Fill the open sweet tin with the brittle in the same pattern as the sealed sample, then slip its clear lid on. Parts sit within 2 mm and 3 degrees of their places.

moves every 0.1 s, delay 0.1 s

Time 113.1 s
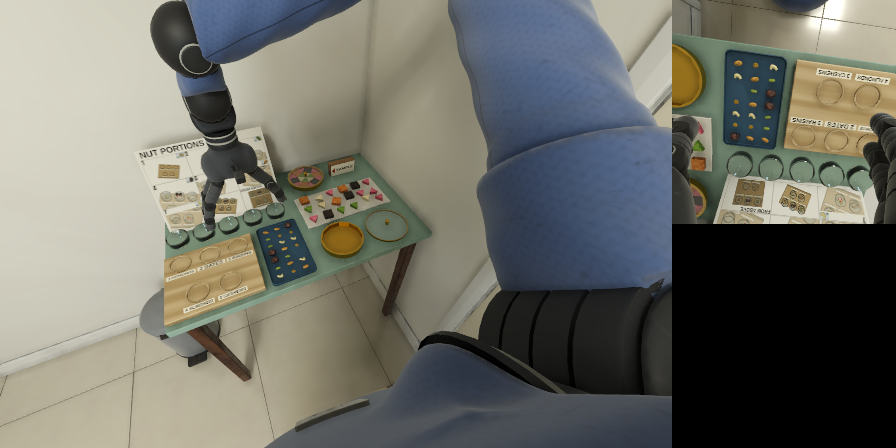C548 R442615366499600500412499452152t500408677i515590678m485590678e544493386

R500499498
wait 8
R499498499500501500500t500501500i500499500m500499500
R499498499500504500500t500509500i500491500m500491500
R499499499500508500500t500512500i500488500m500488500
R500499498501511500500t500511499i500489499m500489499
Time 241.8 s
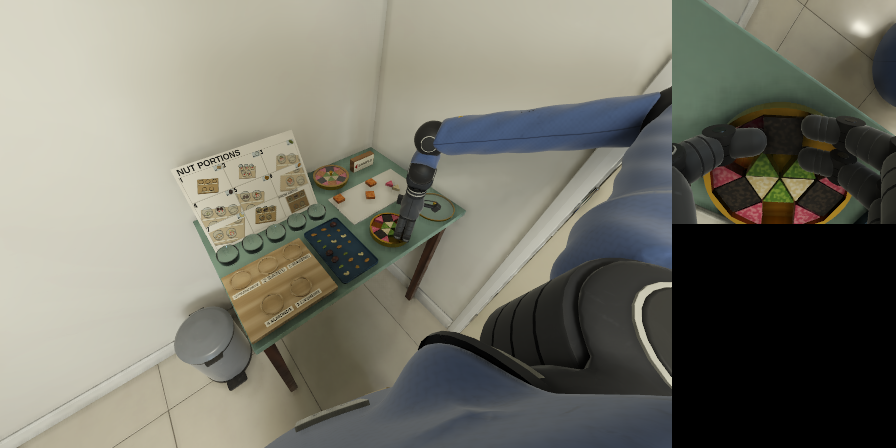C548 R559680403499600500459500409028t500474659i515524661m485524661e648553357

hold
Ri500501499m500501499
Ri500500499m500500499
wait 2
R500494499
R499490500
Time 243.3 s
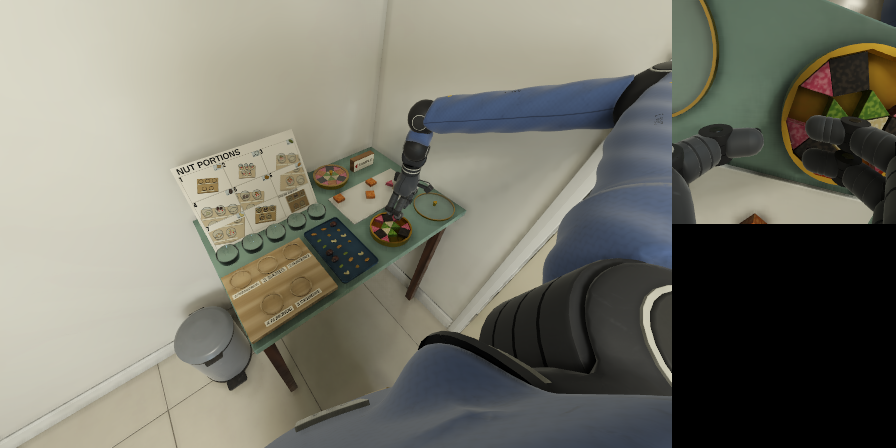C548 R558675427500600499432499427033t500471659i515527660m485527660e638549366

R498499557501536499500
R497499557501534499500
R497501553501528499500
R498501549502522499500
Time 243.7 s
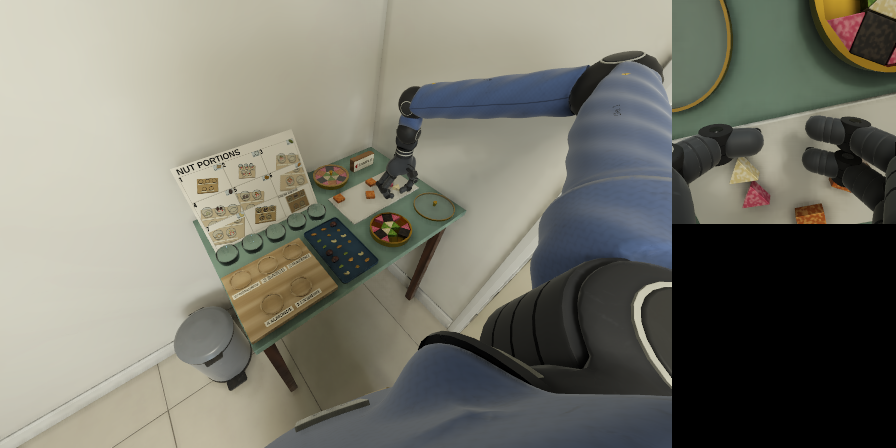C548 R557675451500600498404499471033t500471659i515527660m485527660e624549377

R499502539502513499500e469505518
R498502530502506500500e474504514
R499503519
R500503510
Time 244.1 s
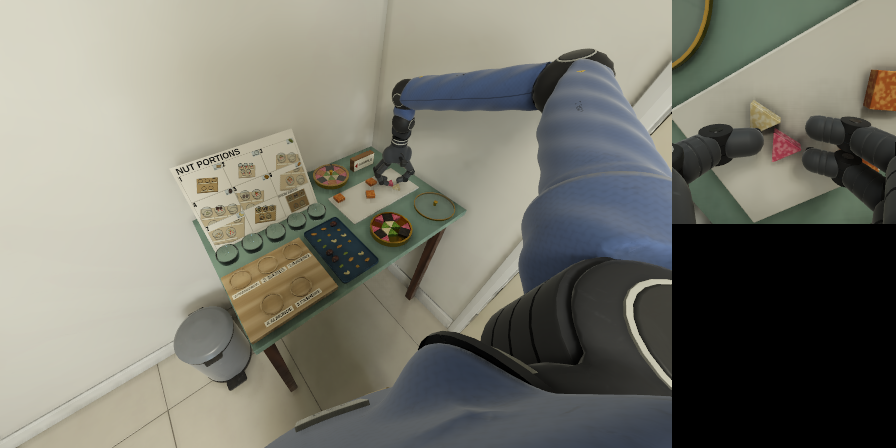C548 R556676469500600499400500492033t500471659i515527660m485527660e612549384

R500501504
hold
hold
hold
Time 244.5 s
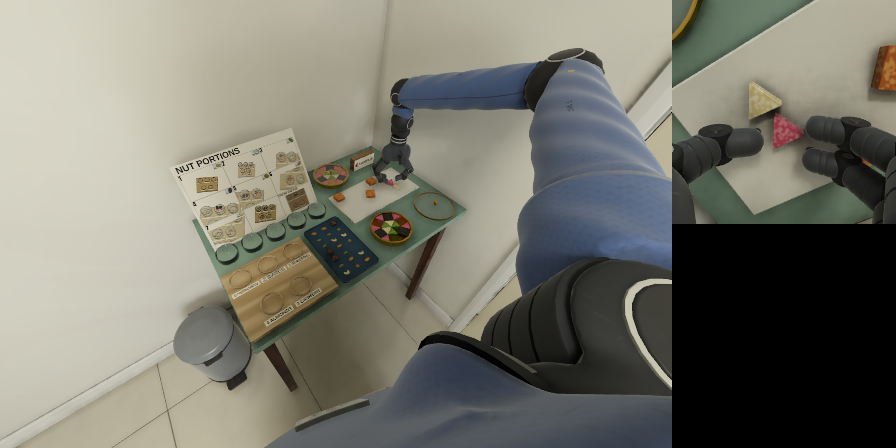C548 R556677472500600500400500492033t500471659i515527660m485527660e610550385

hold
hold
R500498498
hold
R500498498
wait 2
R501500500t500505500i500495500m500495500
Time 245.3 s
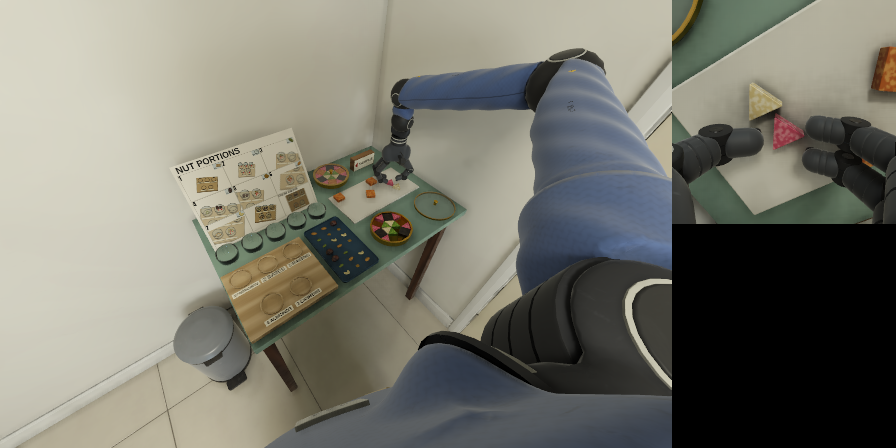C548 R556677472500600500400500492033t500471659i515527660m485527660e610550385

R501502501
R501505500i500495500m500495500
R500507499t500503500i500495500m500495500
Ri500495500m500495500
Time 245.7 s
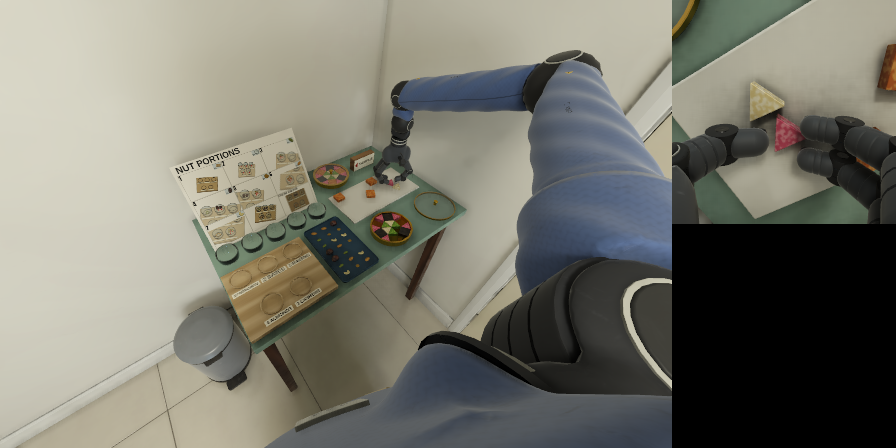C548 R557679472500600500400500492023t500476659i515522660m485522660e609551385

R499500499t500503500i500495500m500495500
Rt500504500i500495500m500495500
Rt500504500i500495500m500495500
Rt500504500i500495500m500495500
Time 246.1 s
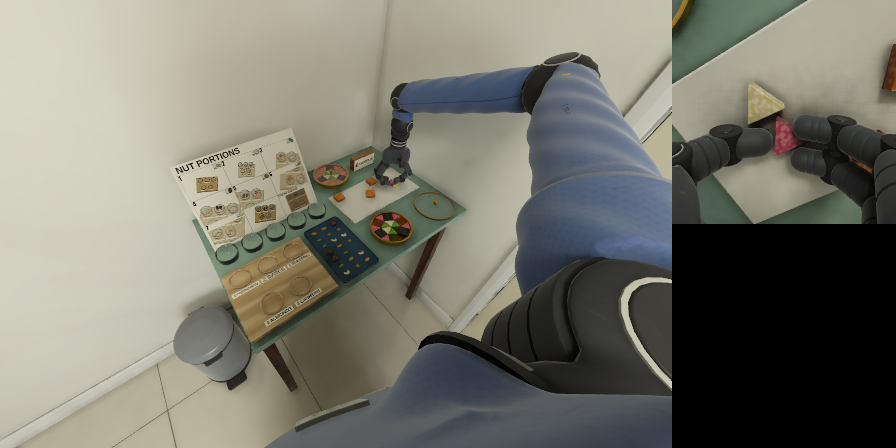C548 R557680473500600500400500492013t500480659i515516660m485516660e609552385

Rt500504500i500495500m500495500
R500496499t500504500i500495500m500495500
R500494499t500500499i500500499m500495500
R500491498t500501499i500499499m500499499
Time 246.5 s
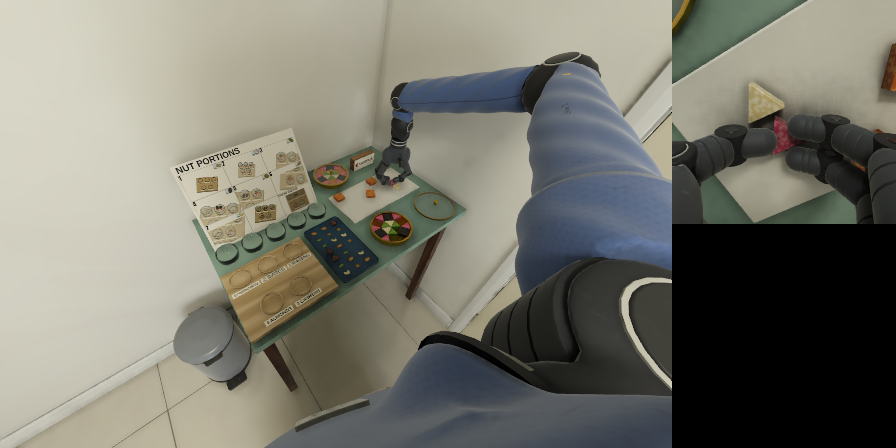C548 R557680473500600500400500492007t500483660i515512661m485512661e609552385

R500487498t500503497i500498498m500498497
R500482494t500504498i500497499
R499480488500499500500m500497498
R499479476500494500500
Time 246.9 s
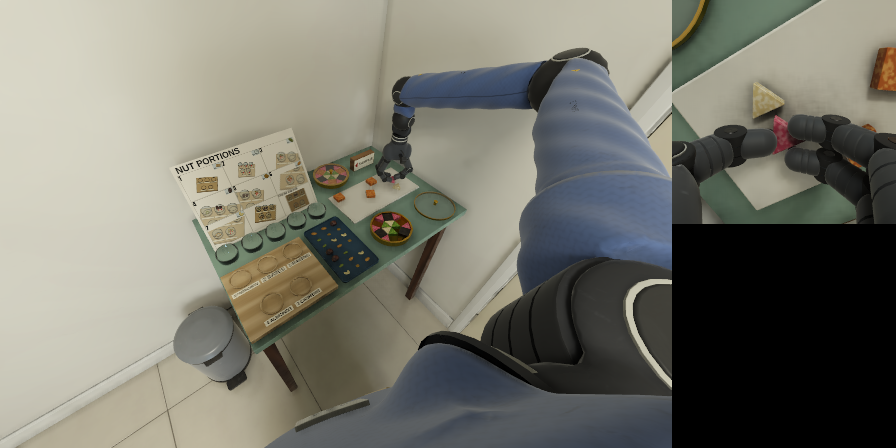C548 R557675471500600500400500492007t500483659i515512660m485512660e611550384

R499480464499488500500e523489487
R500483451499481500500
R499485443499475500500
R499490440499471500500
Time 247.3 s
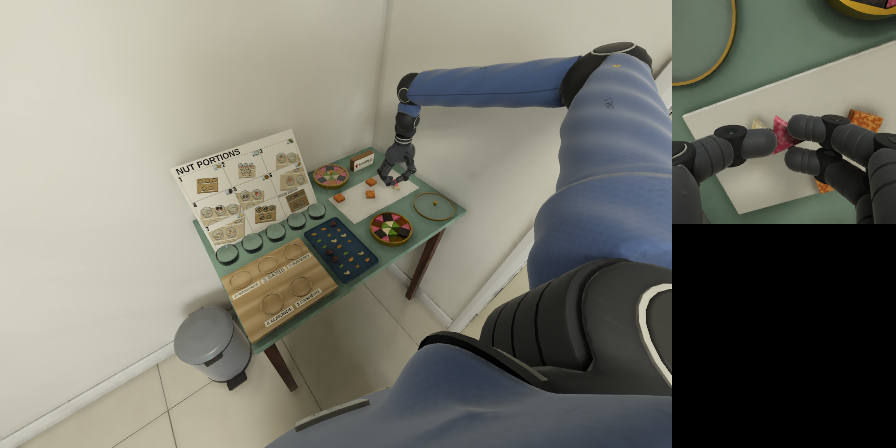C548 R557668455500600501404500472007t500483659i515512660m485512660e622546378

R499493440499469500500e530498478
R499497439499469500500
R499499439498469500500
R499502439498470500500
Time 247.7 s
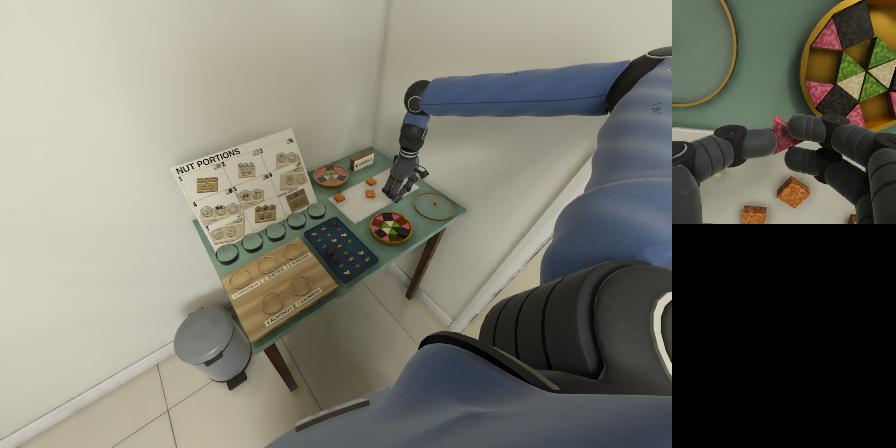C548 R556666431500600501426501433007t500483659i515512660m485512660e636545368

R499505440498472500500
R500508444499477500500e518505483
R500511450499483500500
R499513461499491501500
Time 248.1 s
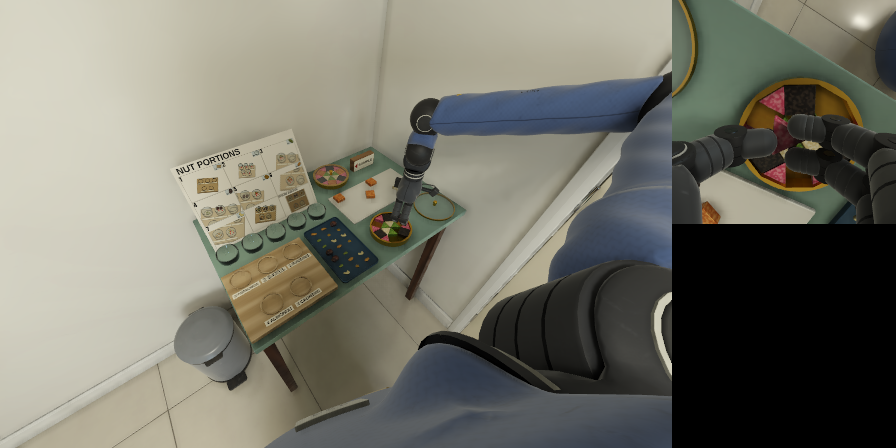C548 R556669407501600501455501411007t500483659i515512660m485512660e645548360

R499515471
R499512483499499500500
R500509491
R500504497
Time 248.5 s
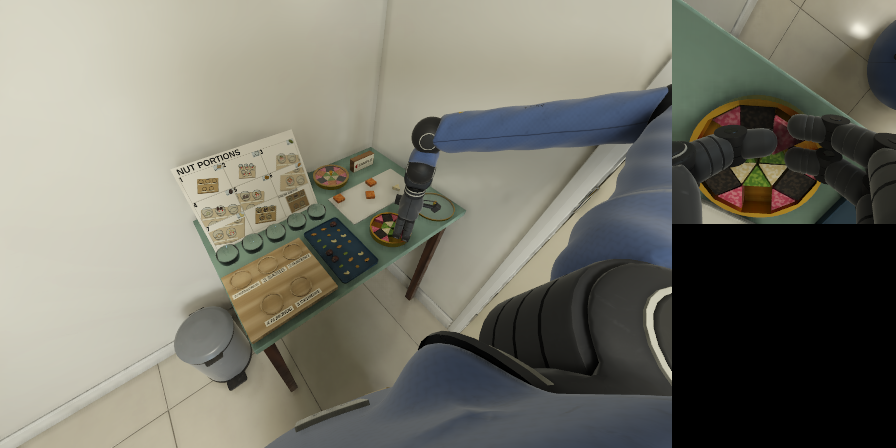C548 R556675397501600500460500408007t500483659i515512660m485512660e648551357

R500500499
hold
hold
R499502498500502500500m500498499
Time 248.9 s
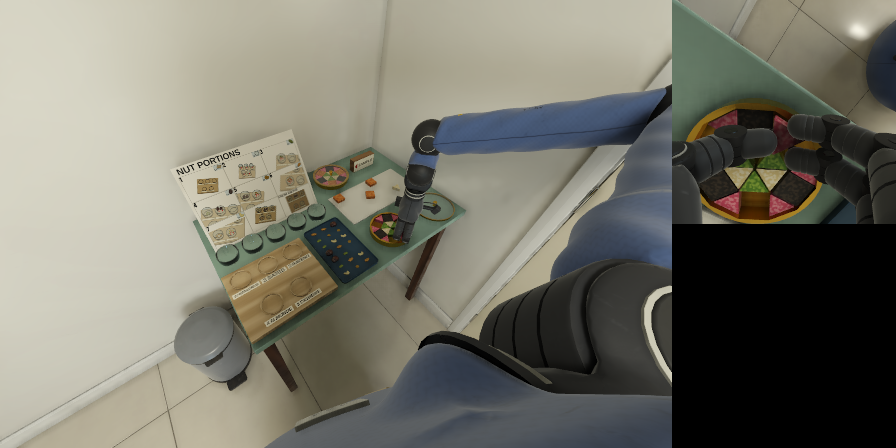C548 R557676397500600500460500408007t500483659i515512660m485512660e648551357

R499506498501503499500
R500507498t500503499
R500505499
R500502499t500502499m500499500
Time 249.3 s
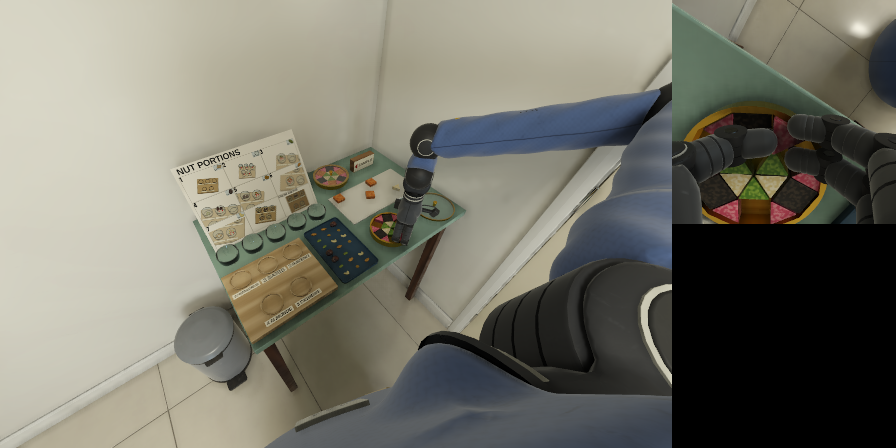C548 R557679397501600500458501409007t500483659i515512661m485512660e647552358

hold
Ri500498499m500498499
hold
hold
Rt500501499i500500499m500500499
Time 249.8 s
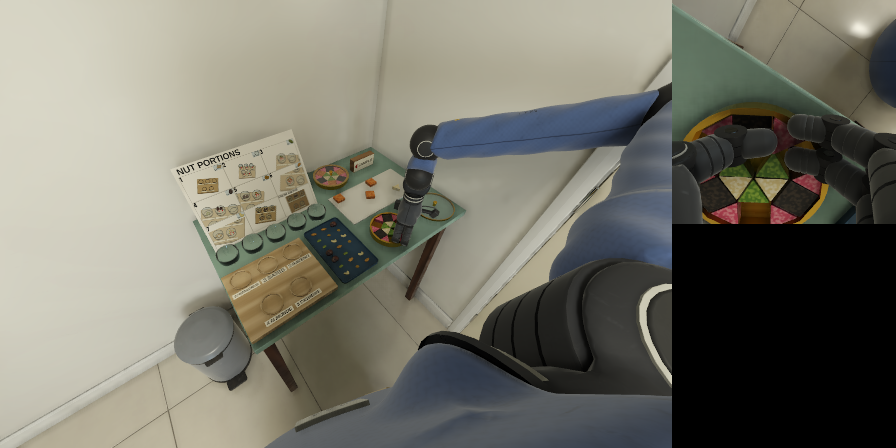C548 R557679397501600501458501409007t500483659i515512661m485512660e647552358

Rt500500499i500502499m500503499
Rt500499500i500504500m500505500
Rt500499500i500504500
hold
hold
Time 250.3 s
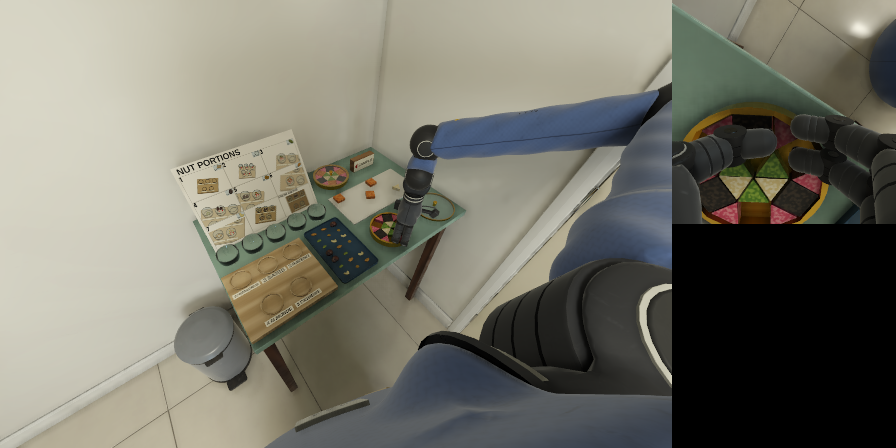C548 R557679397501600501458501409011t500482659i515515660m485516660e647552358

hold
R499494499t500493500i500507500m500507500
R499490500
R500489507
R502491516500502500500
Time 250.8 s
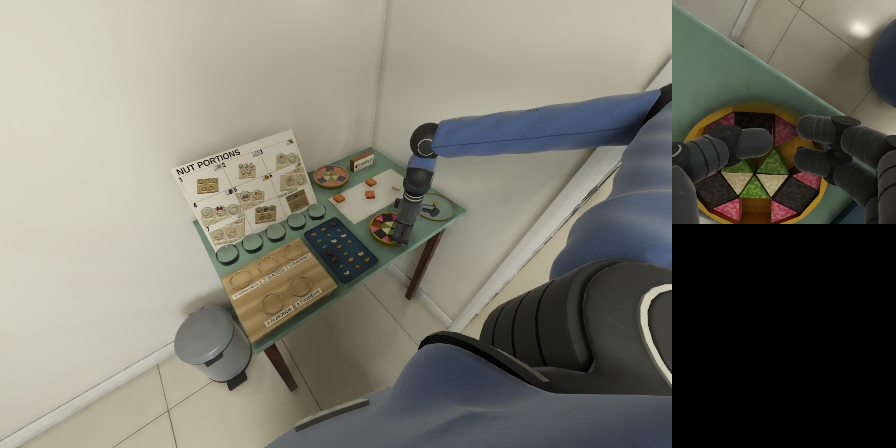C548 R556678397501600501458501409021t500477659i515521660m485521660e648552358

R503494529500508500500
R503495540500516500500e489494511
R503495550500524500500
R504495555501530500500
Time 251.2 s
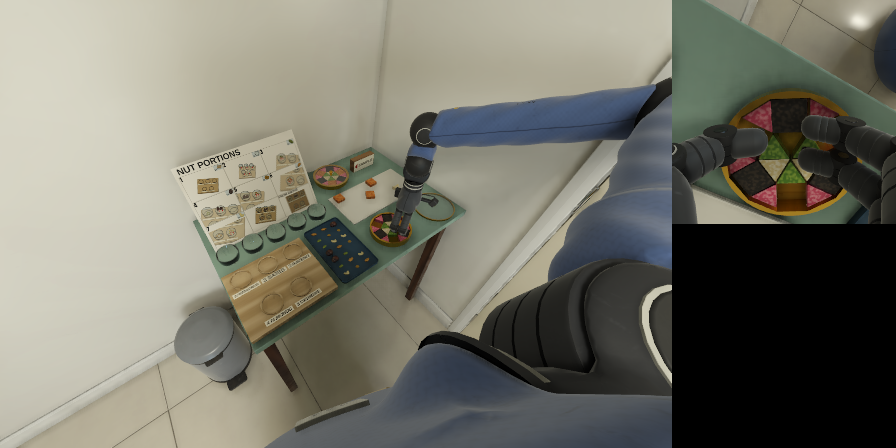C548 R558675411501600500444500417026t500475659i515523660m485523660e643549362

R505497557501534500500
R506497558501537500500e476499520
R506499557501536500500e474498521
R505499556501533500500
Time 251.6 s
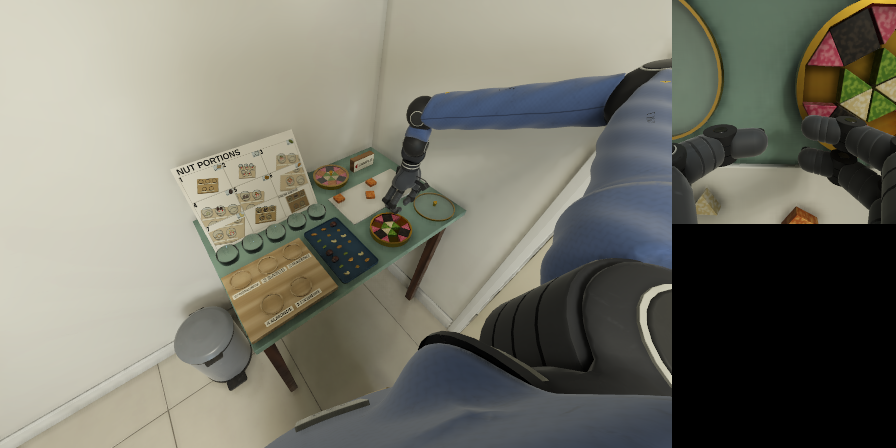C548 R560675433500600499414500449026t500475659i515523660m485523660e636548368

R504500554501528500500
R504501548502521499500
R504502539502513499500
R503503531
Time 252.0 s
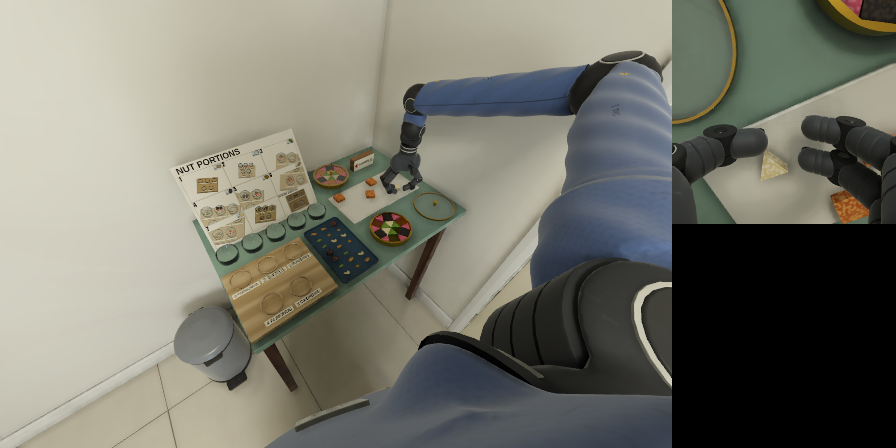C548 R562675456500600499401500488026t500475659i515523660m485523660e625549376

R502504519501501500500
R501503509
R500501503
hold
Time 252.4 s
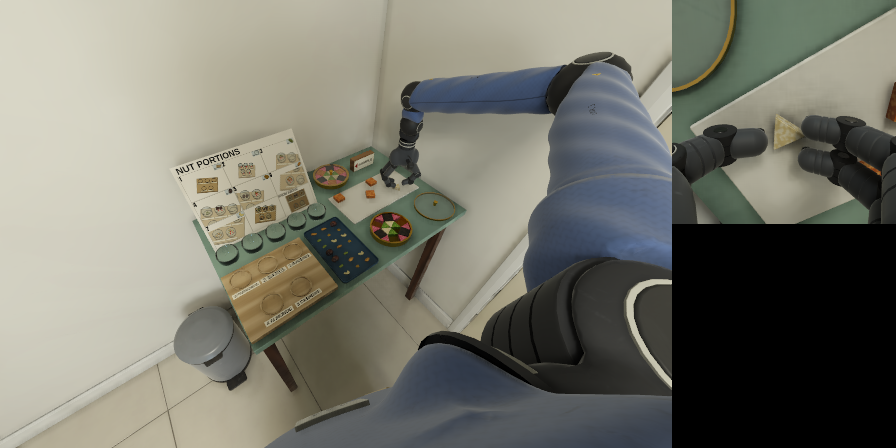C548 R563677465499600499400499493026t500475659i515523660m485523660e618550380

hold
hold
R500505499t500506500i500495500m500495500e495501504
R500511500
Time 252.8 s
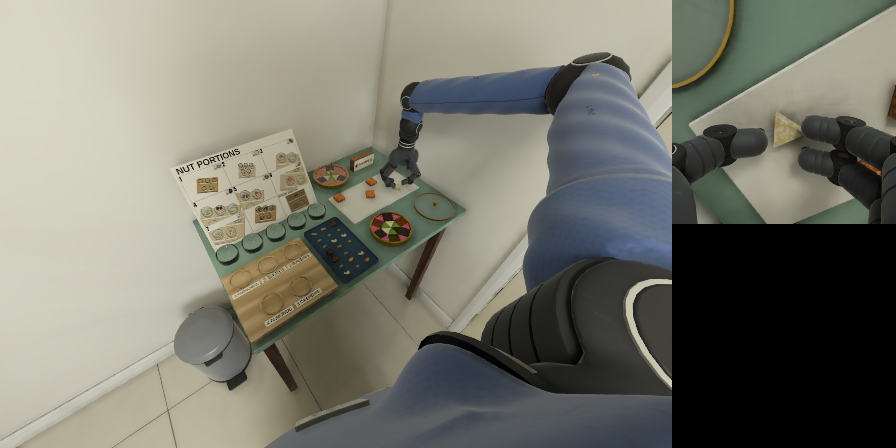C548 R562678466500600500400500493026t500475659i515523660m485523660e618550380

R500508500t500506500i500495500m500495500
Ri500495500m500495500
R499498498501500500500t500503500i500495500m500495500
R499497498t500503500i500495500m500495500
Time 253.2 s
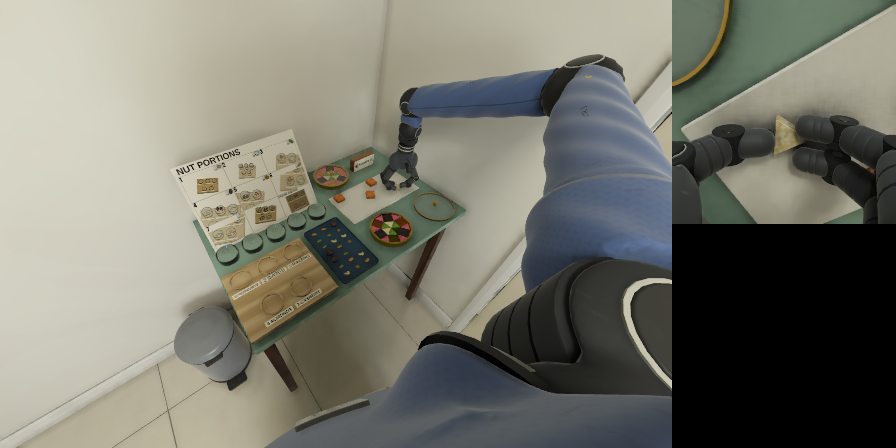C548 R563682466500600500400500493014t500481659i515518660m485518660e617551381

Rt500503500i500495500m500495500
Rt500504500i500495500m500495500
R500497499t500499499i500500499m500494499
R500495499m500494499
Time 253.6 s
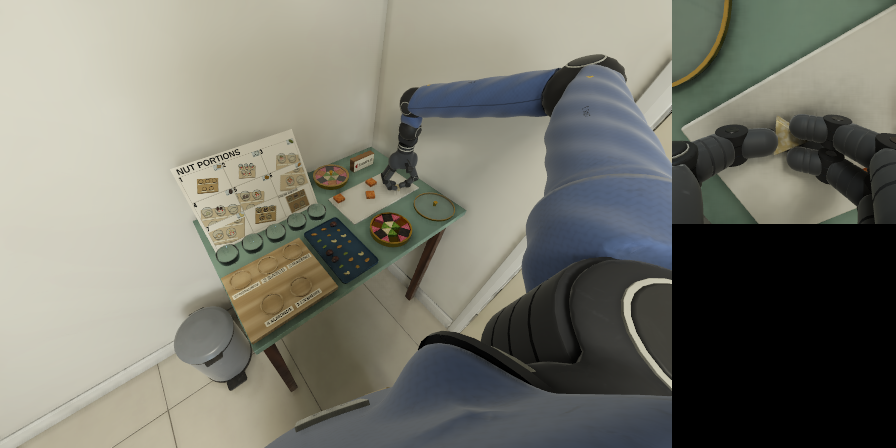C548 R563682466500600500400500493007t500483659i515513661m485513661e617551381

R500491499t500502498i500497498m500498498
R499487497t500505498i500496499
R498485490500501500500t500504499
R496485482500502500500
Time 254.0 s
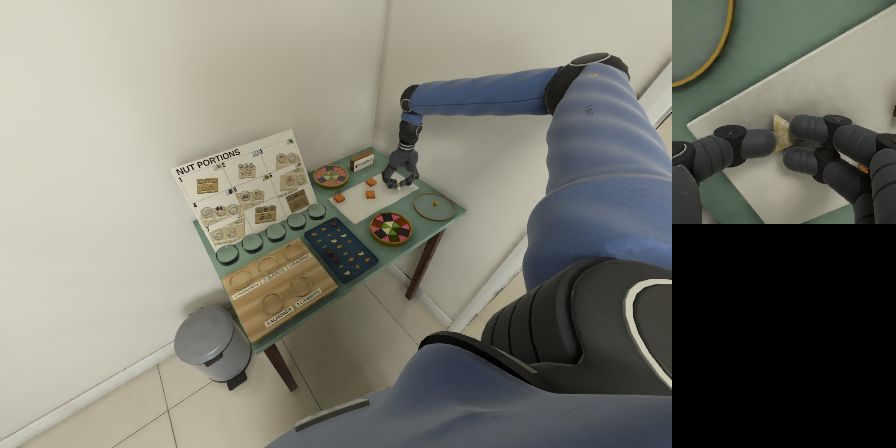C548 R563678465500600500400500493007t500483659i515514661m485511660e619550380

R494487469500505500500
R492490456500509499500
R491493445499514500500
R489494439499518500500e526503481
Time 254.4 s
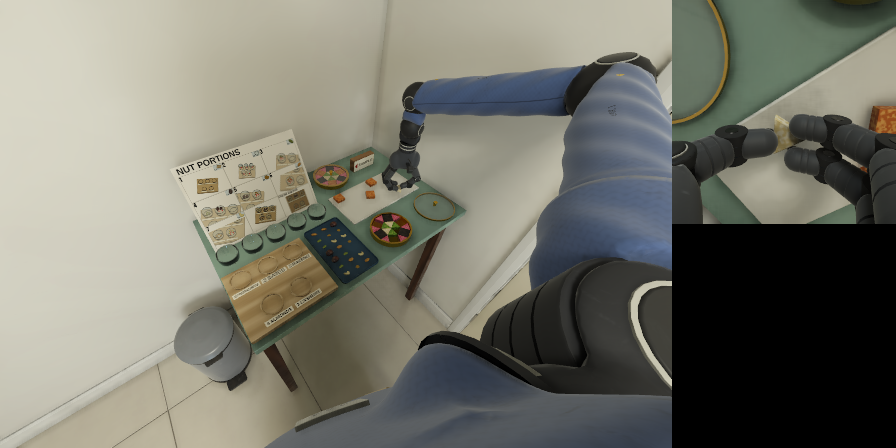C548 R561674454500600501400500501007t500483659i515514661m485511660e627549375

R489497436499520500500t500504498e525503481
R488498436499519500500e521504483
R489500440499517501500e518505484
R490502445499514501500i500495497m500498499e516505486
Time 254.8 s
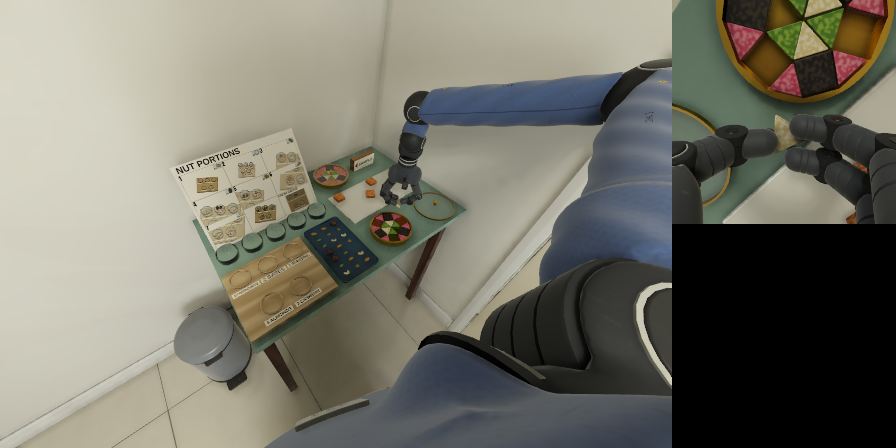C548 R556672429501600501404500527007t500483659i515514661m485512660e638550367

R492504454499509500500
R493504464
R496505477498501500500
R498505486t500503498
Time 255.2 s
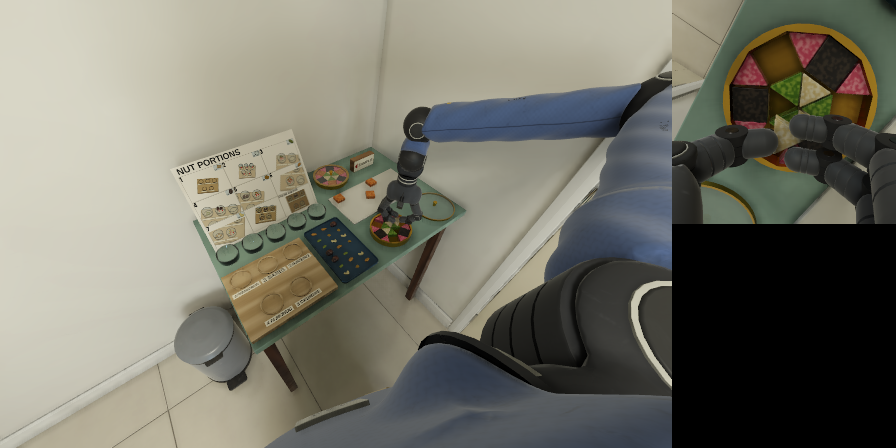C548 R553674410501600502408500540007t500483659i515514661m485512660e643552363

Ri500496498m500499500
hold
R499498499
hold
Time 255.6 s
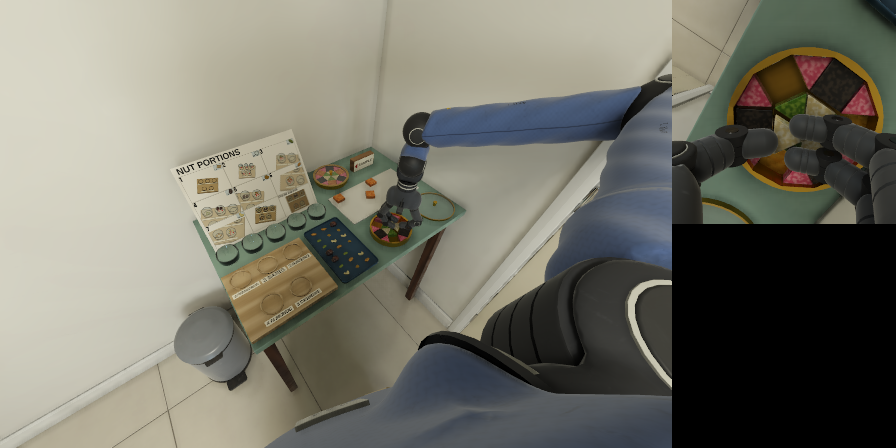C548 R553676407500600500409500540007t500483659i515514661m485511660e643553362

hold
hold
R501500498500501500500t500502499
R502502498
R501506498
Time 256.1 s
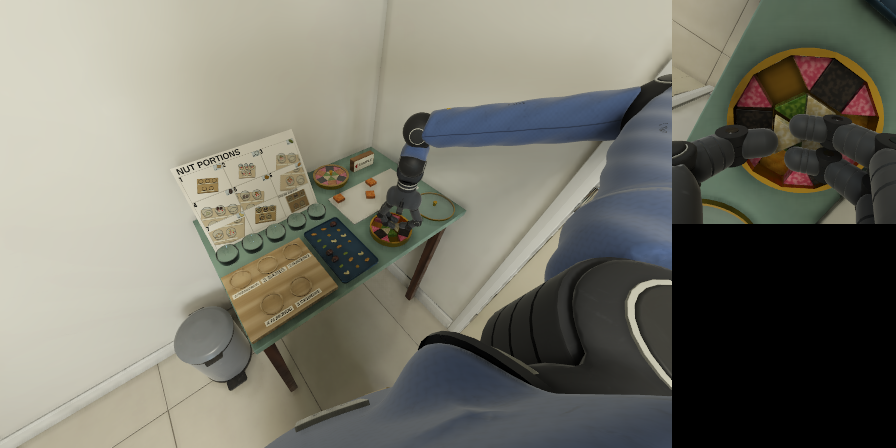C548 R553677406500600500409500541007t500483659i515513661m485512661e643553362

R500508498
R499507499m500499500
R500505499
hold
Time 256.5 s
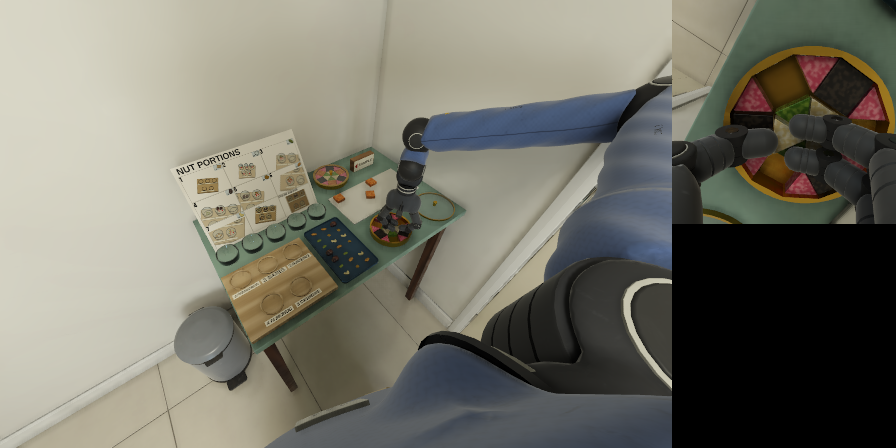C548 R553680406500600500409500541007t500483659i515513661m485512661e643554363

Rm500500499
R499498498501500501500i500497498
hold
Rm500499500
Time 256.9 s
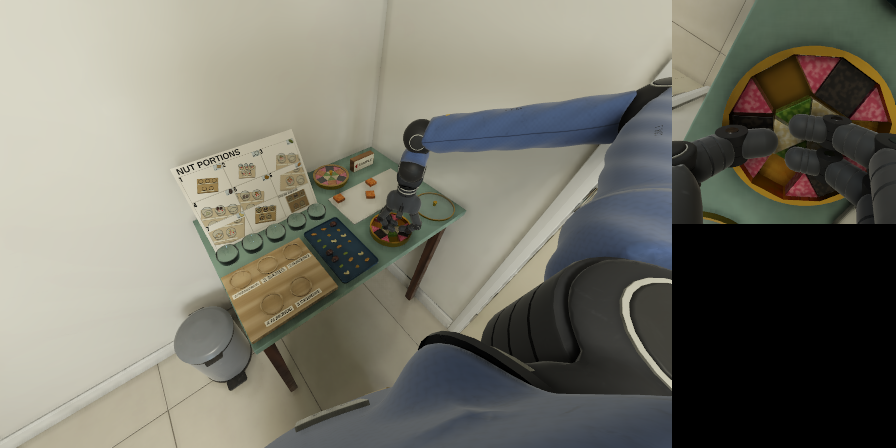C548 R553681406500600500409500541007t500483659i515513661m485512660e643554362

hold
hold
Rt500501499i500499499
Rt500501500i500499500m500500499
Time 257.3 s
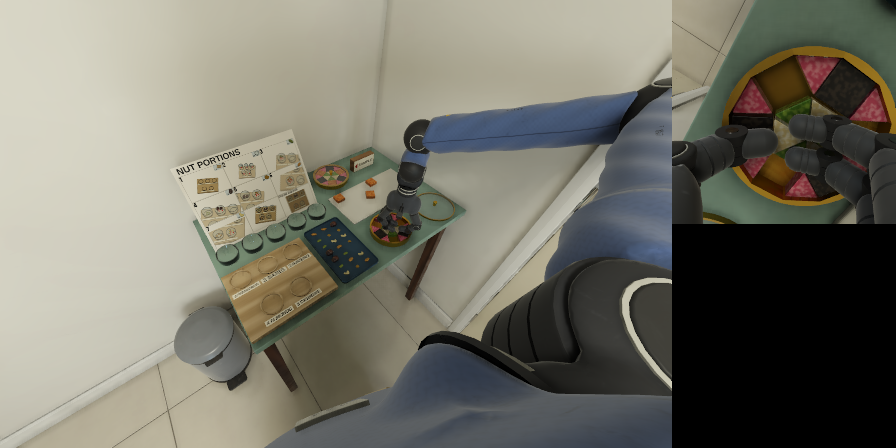C548 R553681406500600500409499541007t500483659i515513661m485512661e643554362

Rt500498500i500502500m500502500
Rt500497500i500503500m500503500
Rm500503500
Rt500499500i500503500m500504500
